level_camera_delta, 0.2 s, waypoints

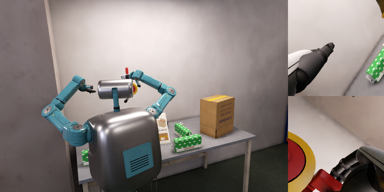R -157 194 1695, -1 14 99, -100 -2 0, 16, tips 15 28 124, 23 59 125, 6 60 125. L -448 325 1483, 0 98 21, 1 21 -98, 31, tips 56 -104 74, 27 -145 95, 4 -154 102. Base. Camera 1607, -1 21 98, 100 5 0

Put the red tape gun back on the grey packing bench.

R457532496501508500485t498527490i499488495m499488495 L500500500500500500500t500500500i500500501 B500500500
